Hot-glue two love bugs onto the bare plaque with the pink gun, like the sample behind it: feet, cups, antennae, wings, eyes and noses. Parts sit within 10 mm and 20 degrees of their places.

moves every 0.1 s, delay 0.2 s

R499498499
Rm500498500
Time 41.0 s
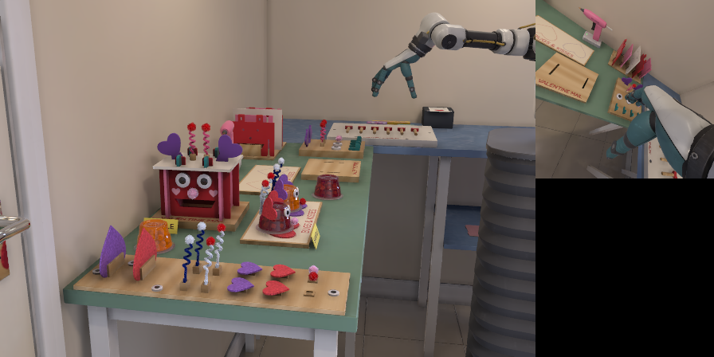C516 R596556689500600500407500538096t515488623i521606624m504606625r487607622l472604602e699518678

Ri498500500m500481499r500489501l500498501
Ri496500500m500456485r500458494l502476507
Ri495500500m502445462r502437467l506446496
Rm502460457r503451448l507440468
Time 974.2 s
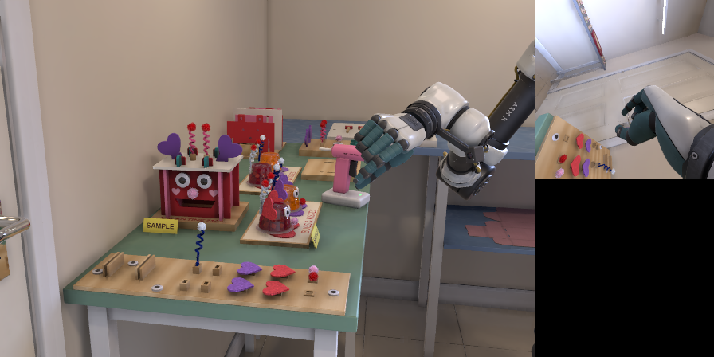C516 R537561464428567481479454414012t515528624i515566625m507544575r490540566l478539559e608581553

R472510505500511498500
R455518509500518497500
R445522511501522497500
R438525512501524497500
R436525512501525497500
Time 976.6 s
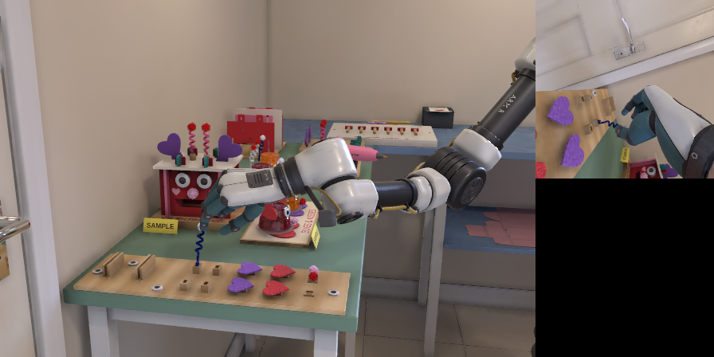C516 R478587479444575535419461456012t515528624i515566625m507544575r490540566l478539559e590574516

R490512508
R485518511
R485518511500500500500
R488515509
R493510506
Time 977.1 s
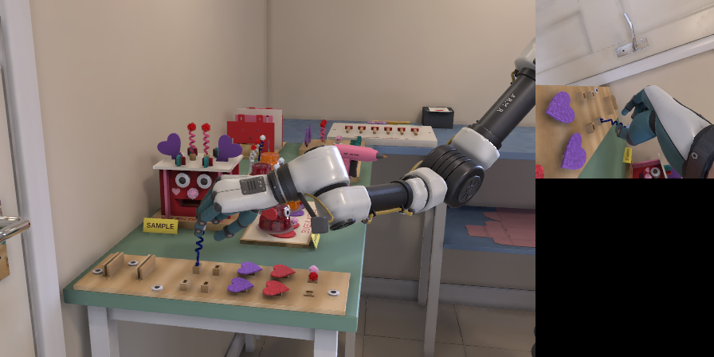C516 R475591481445575535419461456012t515528624i515566625m507544575r490540566l478539559e589573516

hold
R500500501
hold
hold
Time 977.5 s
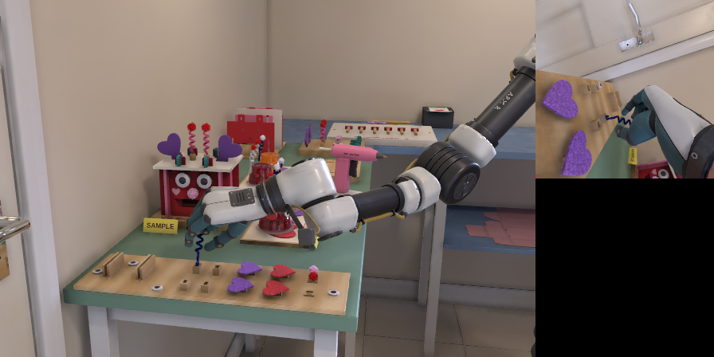C516 R471596484445575536419462456012t515528624i515566625m507544575r490540566l478539559e587572516

hold
Rt500504500i500495500
hold
Ri500495500
Rt500503501i500495500
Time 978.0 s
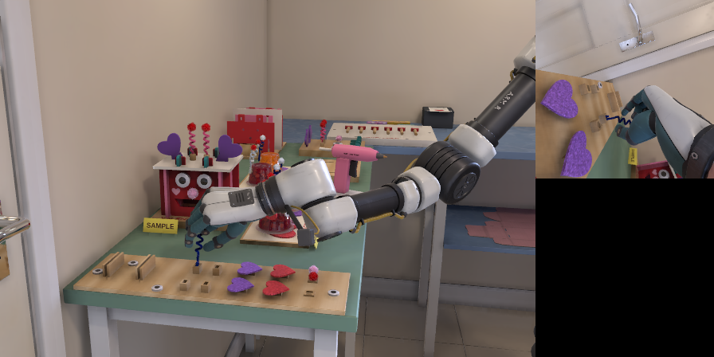C516 R471596484445575535419461456009t515530624i515563625m507544575r490540566l478539559e587572516

Ri500495500
Rt500504500i501495500
Ri500499500
Rt501506498i501494498m500500499
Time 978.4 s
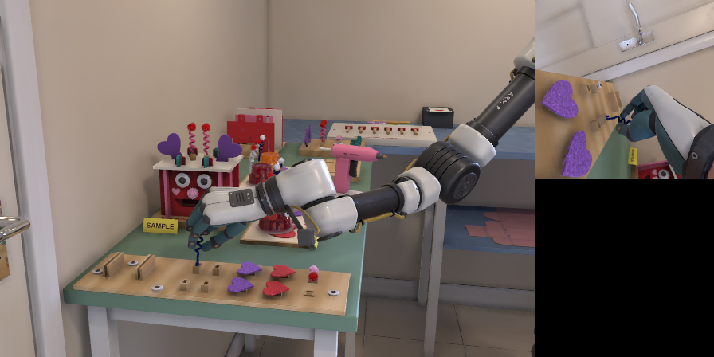C516 R471596484445575535419461456003t515533625i516558626m507544575r490540566l478539559e587572516

Rt501510497i502489496m500500497r500500497l501500498
Rt501513496i502486495
Ri502487495m500500497r500500497l501500497
Rt501513496i502487495m500500497r500500497
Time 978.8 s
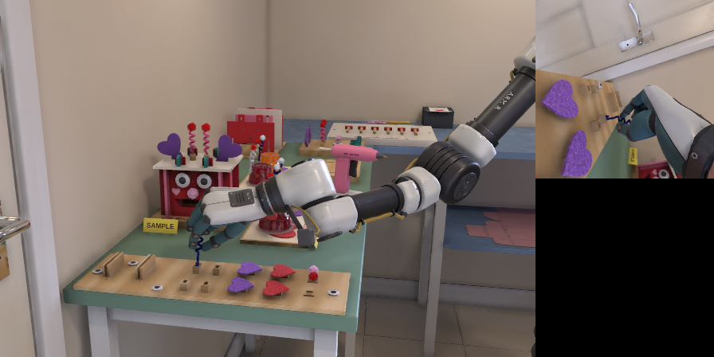C516 R471596484445575535419461456001t515534624i516557626m507544573r490540564l479540558e587572516

Rm500500497l500500498
Rm500500497r500500497l500500498
hold
Rm500500497r500501497l500501498
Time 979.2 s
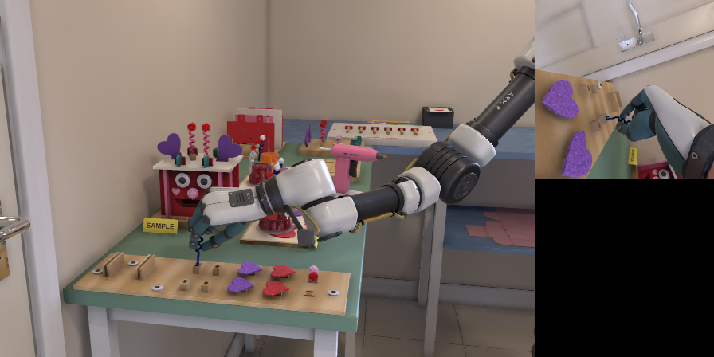C516 R471596484445575535419461456000t515535624i516556625m507544569r490540561l479540555e587572516

hold
R502496500t502513496m500500497r500501498l500501498
R502489500
R501482500m500500497r499501499l500501498
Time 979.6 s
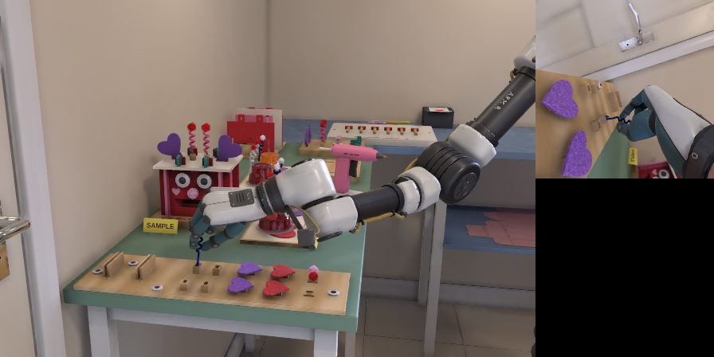C516 R471596484445575535419461456000t515535624i516556625m507544566r490541558l478541553e587572516

R501478501
R501480501
R502486501m500501499r500501499
hold
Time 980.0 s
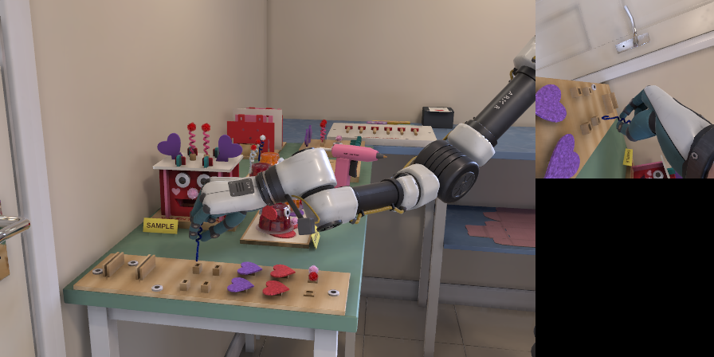C516 R471591484444575535419461455000t515535624i516556625m507544563r490542557l478542551e586571517

hold
R501498500
hold
R501490499499501499500
R501478498497502498500
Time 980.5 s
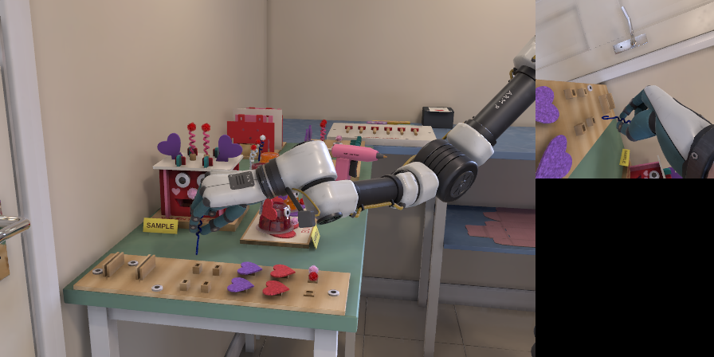C516 R471589484445575536419461456000t515535624i516556625m507545562r490542556l478542551e586571517

R502461496494504497500
R503448494492504496500
R506440491491503493500
R510436489490501491500
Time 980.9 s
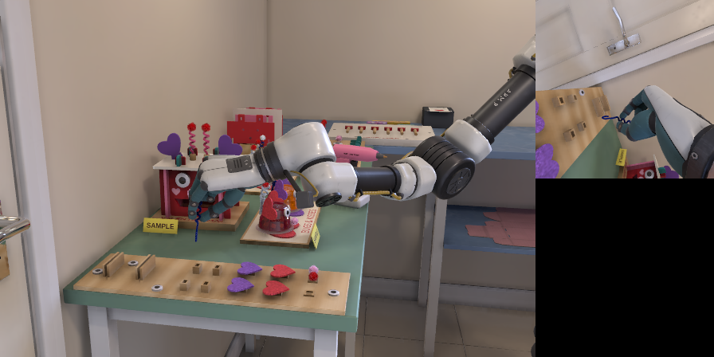C516 R471580483448579533417462460000t515536624i516556625m507545562r490542556l478542551e584569516

R514436487490498489500
R517437485489495487500
R518439482489490485500
R519441478487485483500
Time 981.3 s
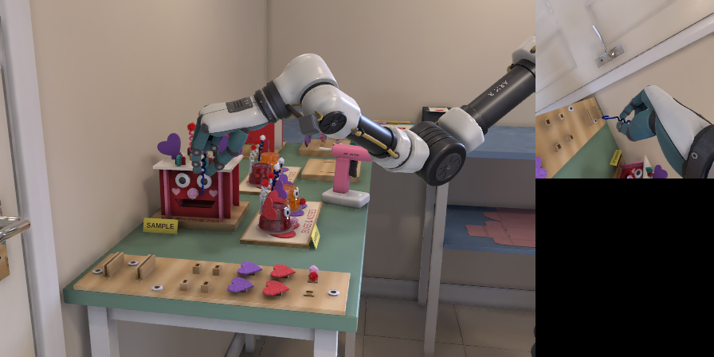C516 R475557478458588523412467465000t515536624i516556625m507545562r490542556l478542551e578561512

R518450475486483482500
R516461472484484481500
R513477473485488482500
R512491478488493486500
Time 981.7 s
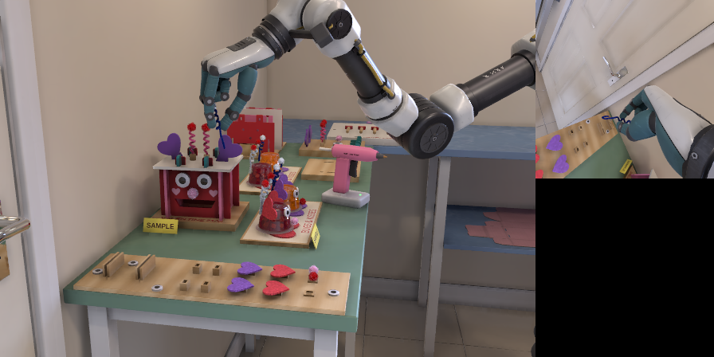C516 R483537467480598498415481452000t515536624i516556625m507545562r490542556l478542551e568544506

R509500486492498491500
R506501493
hold
R502498500500500500500
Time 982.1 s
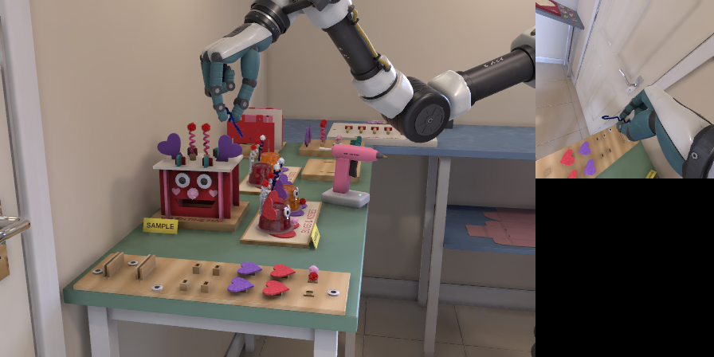C516 R486535460494599486415487448000t515536624i516556625m507545562r490542556l478542551e567539505

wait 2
B500497495
R502498500 B500491485
B500483473
B501476462
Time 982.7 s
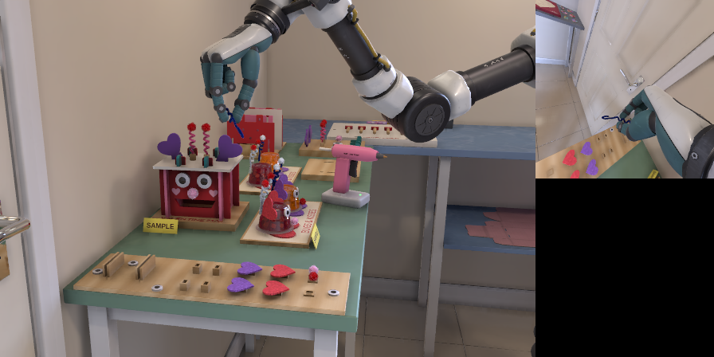C516 R486535462494599486415488449000t515536624i516556625m507545562r490542556l478542551e566539507

B501470452
B500465443
B499460436
B499455428
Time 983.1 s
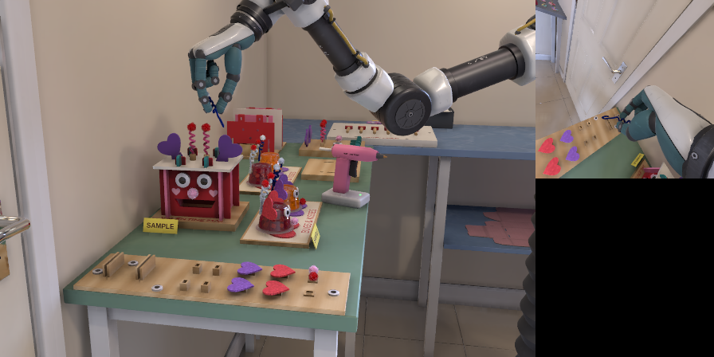C516 R474535492493599486409488459000t515536624i516556625m507545562r490542556l478542551e559539530

B499452422
B498450419
B498449417
B498448415
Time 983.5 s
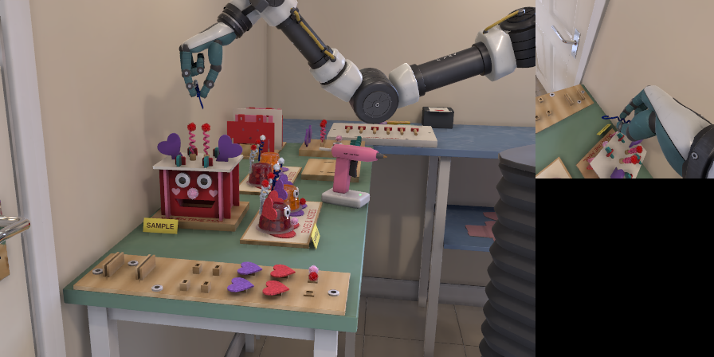C516 R465535539490599488404488476000t515536624i516556625m507545562r490542556l478542551e555539558

B498449416
R503497498500500500500 B498450419
B499452423
B499456428
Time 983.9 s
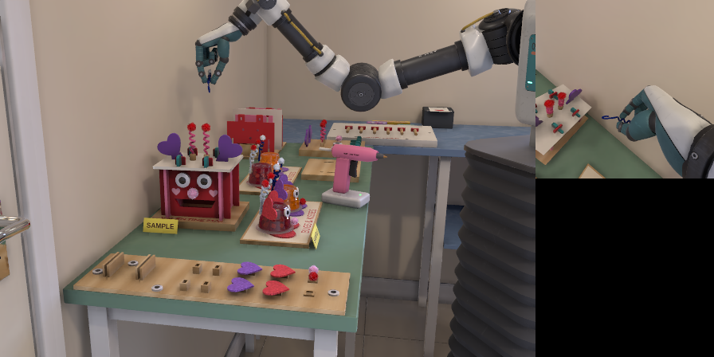C516 R466535604488599491401488500000t515536624i516556625m507545562r490542556l478542551e558540600

R501497497 B500459434
B500465442
B500470452
B500477462
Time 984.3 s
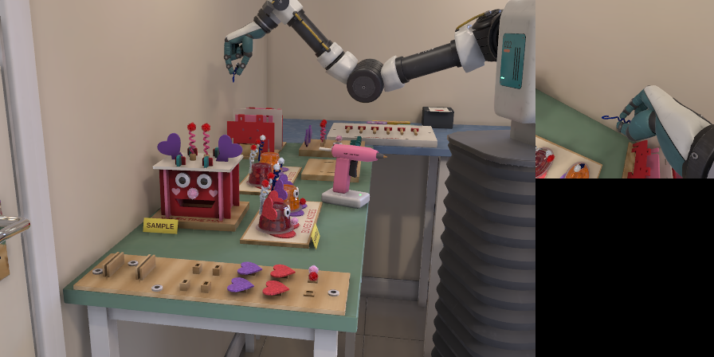C516 R479535659486599493403488521000t515536624i516556625m507545562r490542556l478542551e568540636

B500483473
B500490484
hold
hold
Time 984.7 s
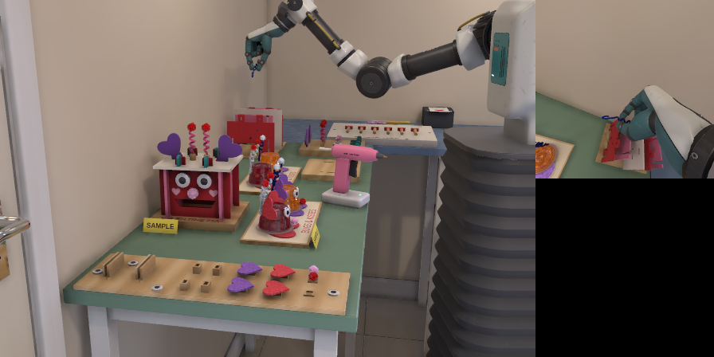C516 R491535688485599495406488532000t515536624i516556625m507545562r490542556l478542551e577539654

hold
hold
hold
R499511496497500500500
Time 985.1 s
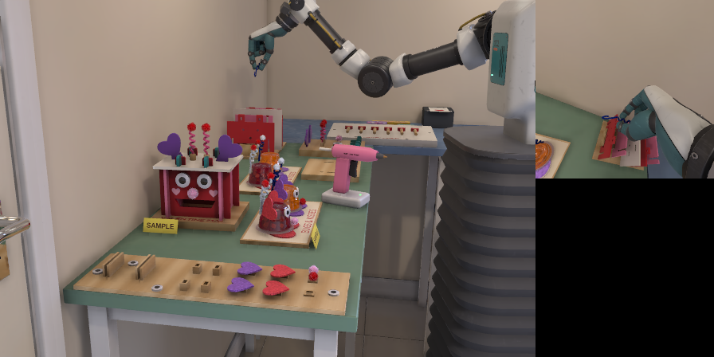C516 R492535689485599495406488532000t515536624i516556625m507545562r490542556l478542551e578539656

R496523490495500500500
R494532485493500500500
R493531486493500501500
R494529487493500501500
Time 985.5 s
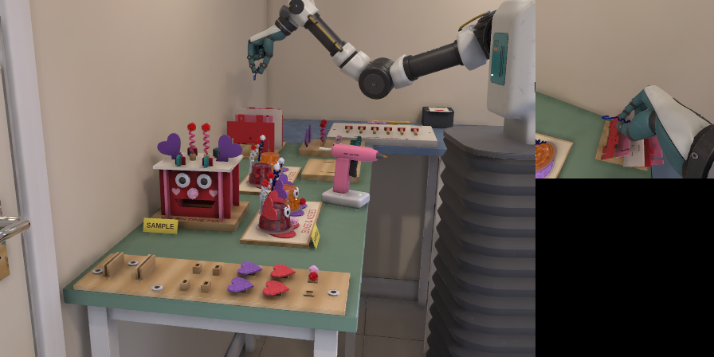C516 R491539688486599492406489533000t515536624i516556625m507545562r490542556l478542551e579541656

R495529488493500501500
R493537485491500500500
R490547481489500500500
R488556478487500501500
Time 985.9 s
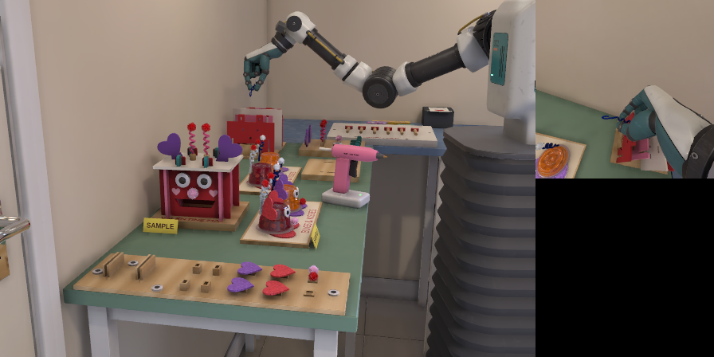C516 R488551683485597483406491534000t515536624i516556625m507545562r490542556l478542551e581547655

R488559477487501501500
R488560477487501501500
R488559477487500501500
R489557478487500501500
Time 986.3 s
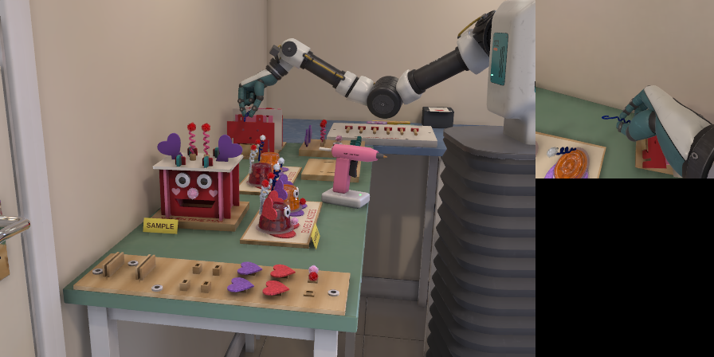C516 R484571676485593468406497535000t515536624i516556625m507545562r490542556l478542551e584554652

R490554479488500501500
R494547484491501501500
R499537490
R503525495
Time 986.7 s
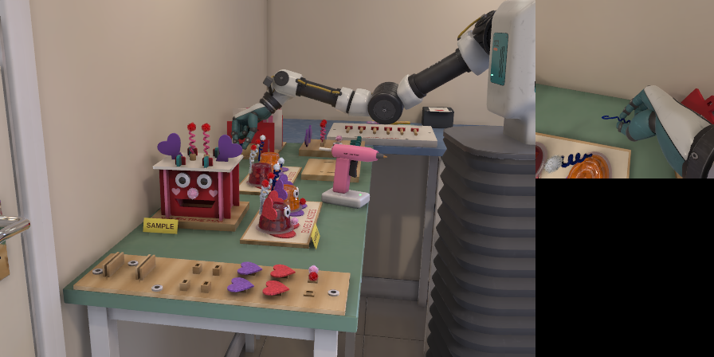C516 R479596666484585450406503535000t515536624i516556625m507545562r490542556l478542551e582556646

R504515497500500500500
R502506499
hold
hold
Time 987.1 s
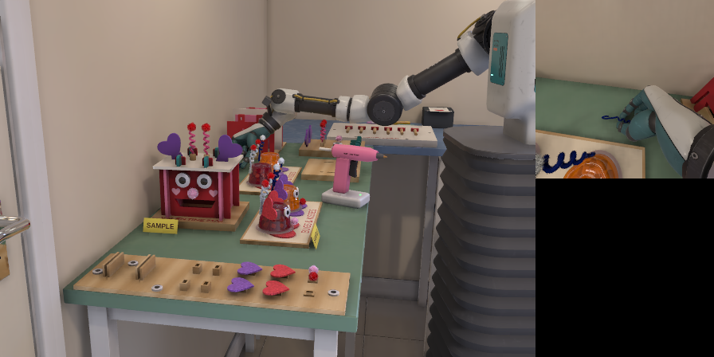C516 R479606664484584448407503535000t515536624i516556625m507545562r490542556l478542551e582557645

hold
hold
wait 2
R503497498
hold
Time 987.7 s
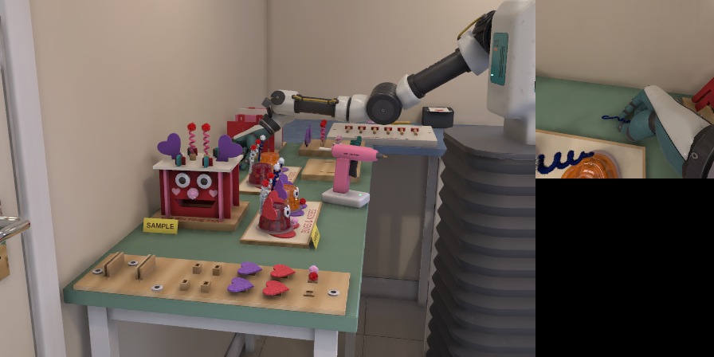C516 R479607664484584448407503535000t515536624i516556625m507545562r490542556l478542551e581557645

hold
hold
R501498499
Rt502509497i501491497
Rt501503499i501497499
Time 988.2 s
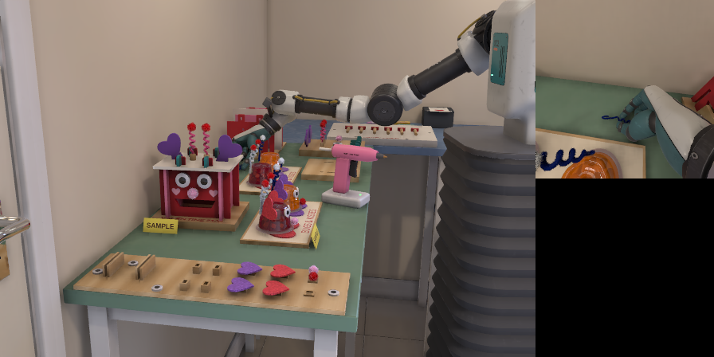C516 R479607664484584448407503535000t515536624i516556625m507545562r490542556l478542551e582557645

Rt500499500i500501500
Rt500497500i500503500
Rt500495500i499505500
Rt500493500i499508500m500499505r500500503l500499504
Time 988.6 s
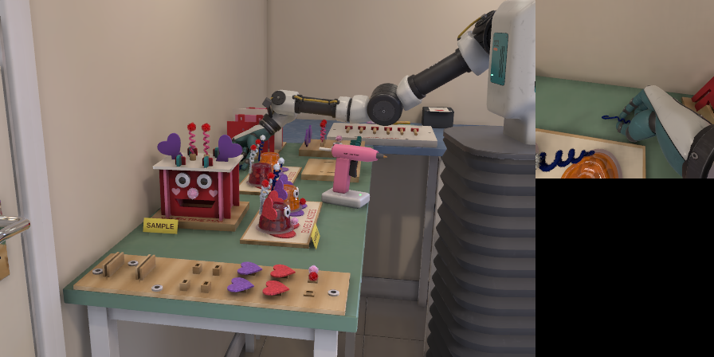C516 R479607664484584448407503535002t515534624i516557625m507545562r490542556l478542551e582557645

Rt500496500m500499504r500499504l500499503
Ri499506500m499499507r500498507l501498505
R502497500m499500503r500500504l500500503
R503491503m500498505r500500503l500501503
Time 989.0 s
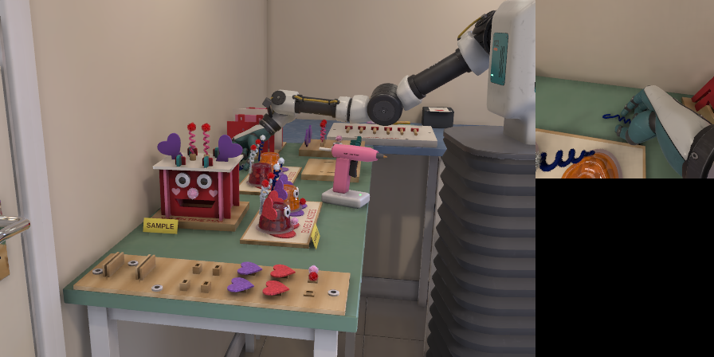C516 R479607664484584448407503535011t515528624i515565625m507544567r490541561l478540554e582557645

R504484507m500499504r500500502l500500502
R505477511i500499500r500500502
R506474513m500500502r500500502
R506476512m500501502l501500501
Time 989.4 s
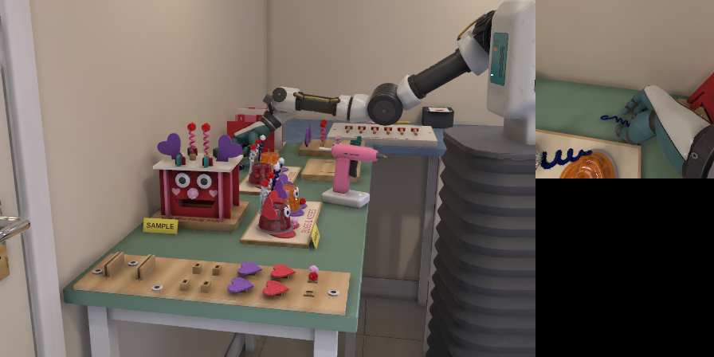C516 R480602667483584448407503536012t515528624i515567625m506543572r490541564l478540558e583557647

R505482509i500499500r500499501
R503489504r500499501l500500501
Rl500499501
hold
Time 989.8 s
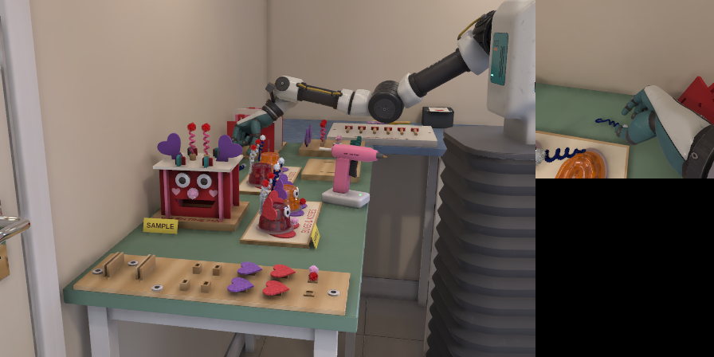C516 R481596671484584449407503536012t515528624i515566625m506543574r490541566l479540559e584556650

hold
hold
R504484493501495500500t500487500i500512500
R507469486501490499500t500475500i500524500
R512451479501485499500t500476500i500524500
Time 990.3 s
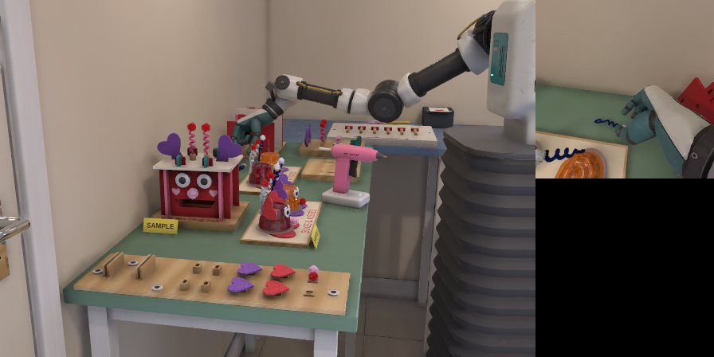C516 R481596671484584448406504535012t515528624i515566625m506544574r490540566l478539559e584556650

R518444473501482498500
R525441469499479499500
R531446465495479499500
R537460463485482498500
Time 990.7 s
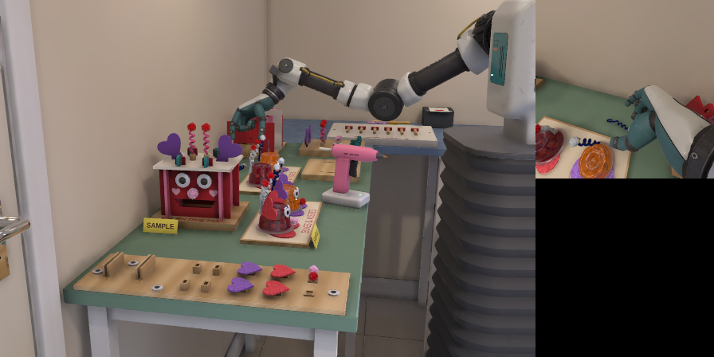C516 R485581664493585448402504520049t515503624i515591625m506544574r490540566l478539559e584555652

R543476462477487496500
R550499465474491490500
R554516467475493485500
R551528464479492483500
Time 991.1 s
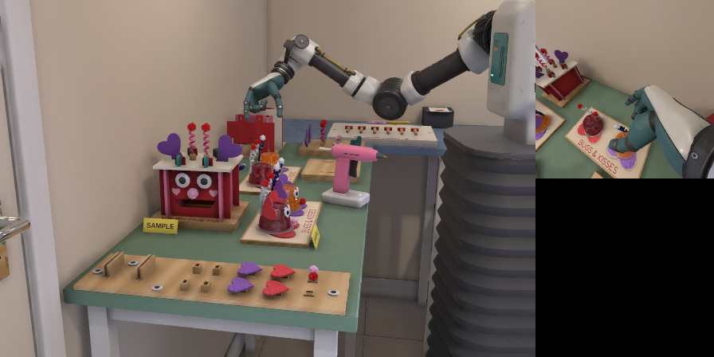C516 R498565651508576436400507496052t515501624i515592625m506544574r490540566l478539559e590556658

R546533459482489486500
R540534451482485490500
R536532446481483494500
R532527441479482497500
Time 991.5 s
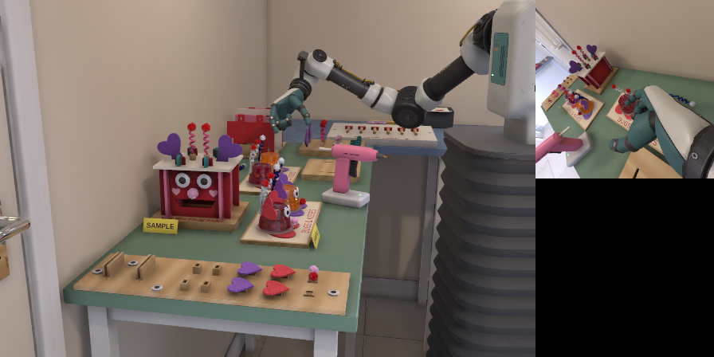C516 R518573637528553420404522481052t515501624i515592625m506544574r490540566l478539559e604563664

R529523439477483500500
R527518438475485503500
R524513441475488505500
R519507453479491504500
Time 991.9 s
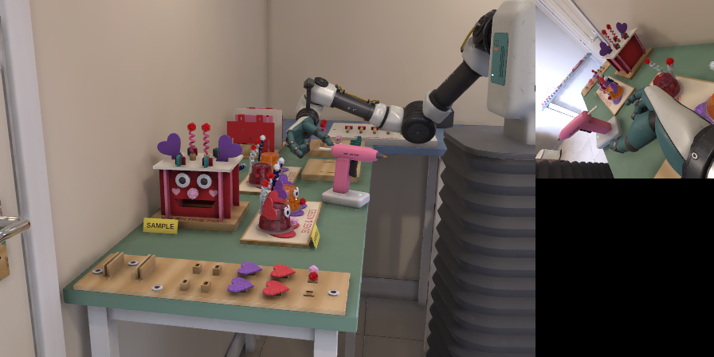C516 R533584613551526418414516452052t515501624i515592625m506544574r490540566l478539559e609576651

R514503466485494503500
R507500482492497502500
hold
hold
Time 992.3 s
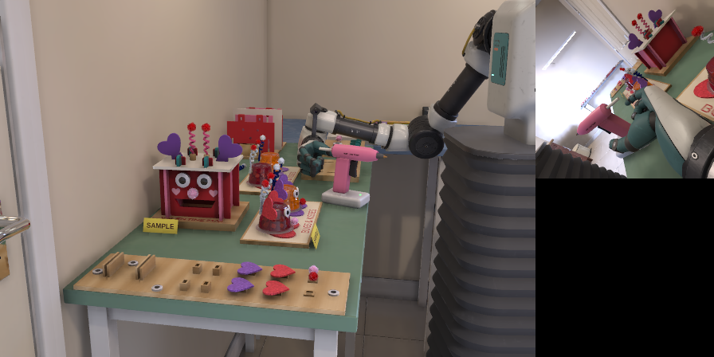C516 R540587596559508420420498440052t515501624i515592625m506544574r490540566l478539559e610581642

hold
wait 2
R501499499
hold
hold
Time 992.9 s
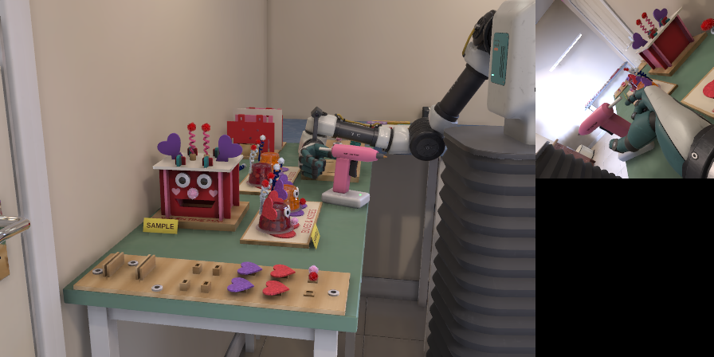C516 R540587596559507420420497440052t515501624i515592625m506544574r490540566l478539559e610581641

R500499499i500501500m500500501
Rt500497500i501504500m499501511r500499505l501500501
Rt500492500i504509500m498509532r499501525l501498514
Rt500489499i505511499m498538546r497527550l499510538
Rt500490499i505508499m498559537r497561547l494542546
Rm500551516r499560526l492562527
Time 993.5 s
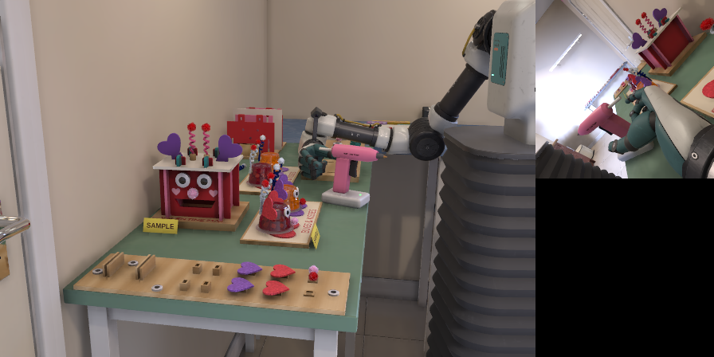C516 R540587596559507420420497440070t515494624i519602625m504555609r489542596l480537578e610581641

Rm500525501r500534505l495550505
Rm500509499r500513499l499525494
Rr500508499l500510495
Rr500506499
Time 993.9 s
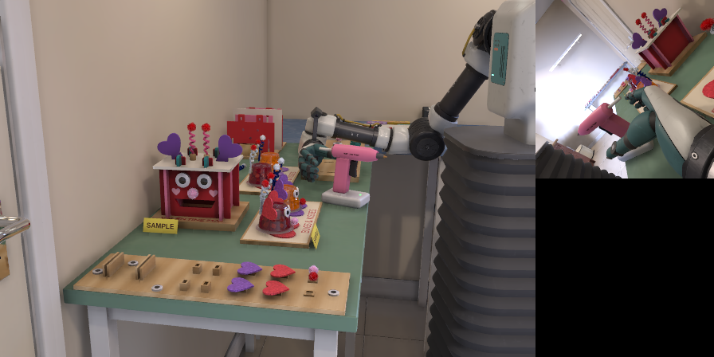C516 R540587596559507420420497440096t515488623i521605624m504604625r488600623l472598606e610581641

R502499498t500508501i500496501m500495500r500496499l500496502
R509501489t500509501i500488501m500488500r500489500
R516504478t500508501i500488501m500488500r500488500l500495502
R523505469t500506500i500496500m500495500r500495500l500497502
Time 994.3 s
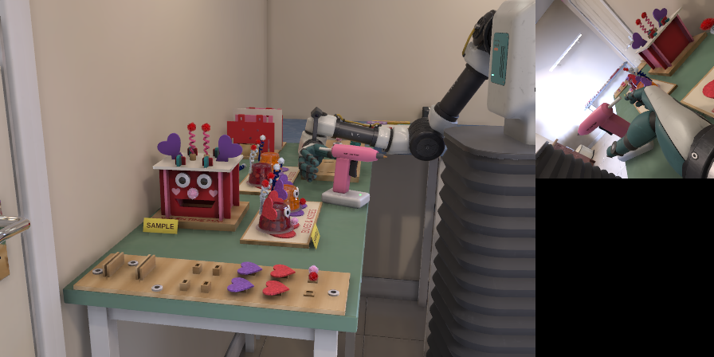C516 R540587595559507420420497440095t515493624i521602625m504603625r488602622l473599605e610581641

R525504467t500504501i499500500r500497500
R524503468t500514501i499495501m500497500
R521502472t500504500i500499500m500499500
R515501479t500512500i500495500m500496500
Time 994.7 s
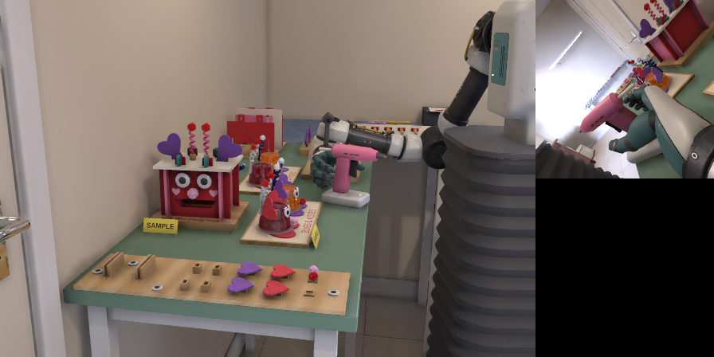C516 R549589583560507420420497440076t515503625i521593626m504594625r488593622l473594607e620587635

R511500485t500494499i500501499m500499500
R506499492
Rm500501500
hold
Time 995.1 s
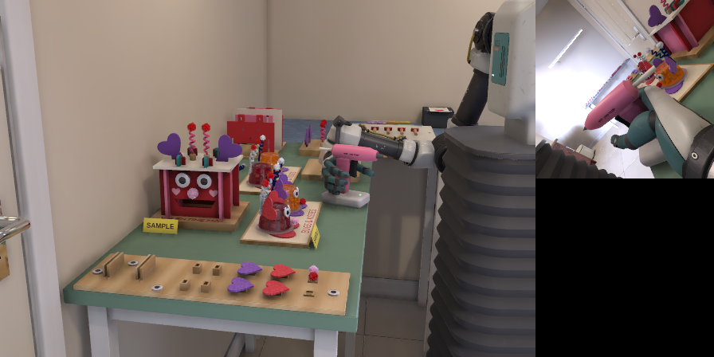C516 R554590577559507420420497440072t515504625i521591625m504592625r488593622l473594607e625589630

hold
Rt501505500i500487500m500487500r500486500l498494502
Ri501485501m499488501r499485501l497483504
Ri503492502m499492503r498482499l497483504
Ri502492502m499492503r499483497l499483502
